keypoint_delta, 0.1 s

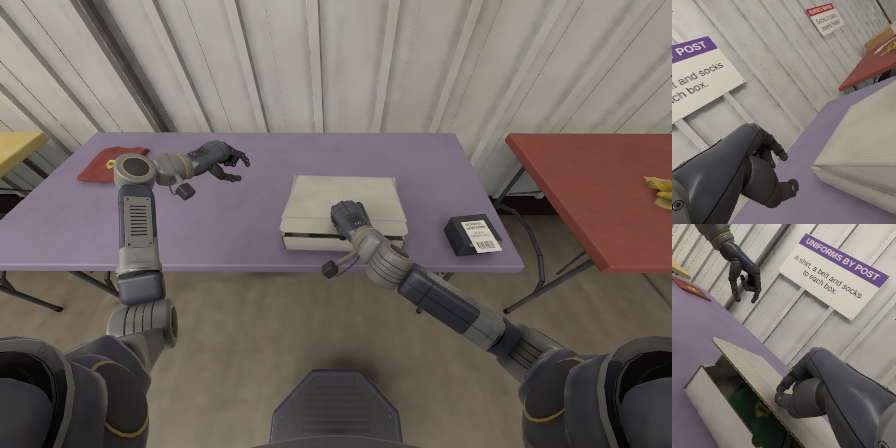R -1 506 397, -23 83 51, -34 -56 76, 0, tips 14 41 124, 16 54 126, 7 44 74, -10 40 66, -21 39 60. L -262 439 528, 35 84 42, -54 55 -64, 17, tips 15 -24 125, 15 -69 126, 6 -43 74, -10 -40 66, -21 -39 59. Base. Camera 686, 0 79 61, 100 0 0

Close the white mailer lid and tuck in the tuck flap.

R499506498501499501501499501t503511496i503485495m500500498r500500498l501500498 L500500500502498503498502497t500501500i500500500m500500500r500500500l500500500 B500500500
